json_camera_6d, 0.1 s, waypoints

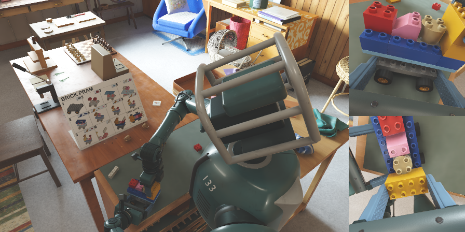R -87 293 1103, 0 77 64, 41 -58 70, 63. L -143 367 1154, 37 -19 91, 91 25 -32, 95. Base. Camera 1055, -1 -77 -64
{"right": {"position": [-0.087, 0.293, 1.103], "rotation": [-0.911, -0.263, 0.318, 0.412, -0.579, 0.703], "gripper": 0.063}, "left": {"position": [-0.143, 0.367, 1.154], "rotation": [0.168, -0.949, -0.267, 0.913, 0.252, -0.321], "gripper": 0.095}, "base": [0.000, 0.000, 0.000]}

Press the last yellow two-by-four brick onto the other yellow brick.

{"right": {"position": [-0.085, 0.303, 1.114], "rotation": [-0.911, -0.262, 0.320, 0.413, -0.578, 0.703], "gripper": 0.054}, "left": {"position": [-0.144, 0.370, 1.156], "rotation": [0.174, -0.951, -0.255, 0.914, 0.252, -0.318], "gripper": 0.083}, "base": [0.000, 0.000, 0.000]}
